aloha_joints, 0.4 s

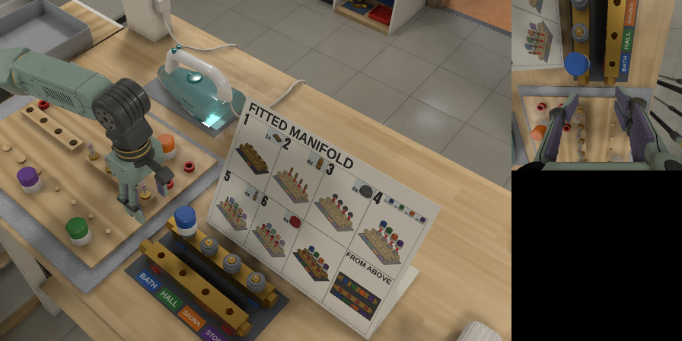R joints -25 116 73 102 61 99 5, 601 -244 144, 1 -1 -100, -100 -2 -1, 60. Torso joints 617. Base. Camera 260 -826 981, 48 43 -76, 65 -76 -1
[-0.434, 2.018, 1.275, 1.789, 1.073, 1.729, 0.089, 0.50, 0.617, 0.000, 0.000, 0.000]

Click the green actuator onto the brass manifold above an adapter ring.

[-0.692, 1.972, 1.135, 2.096, 1.004, 1.710, 0.017, 0.50, 0.617, 0.000, 0.000, 0.000]
